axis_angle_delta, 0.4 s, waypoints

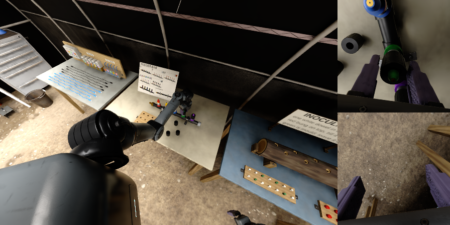R 469 -163 925, 0 0 -100, 0 100 0, 94. L 467 569 936, 0 0 -100, 93 36 0, 43. Base. Head 73 55. Camera 181 69 1719, 16 55 -82, 96 -29 0

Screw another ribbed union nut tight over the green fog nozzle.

right position: 0.0 0.0 0.0
left position: 0.0 0.0 0.0; rotation: 0.00 0.00 1.00 50.4
base: 0.0 0.0 0.0
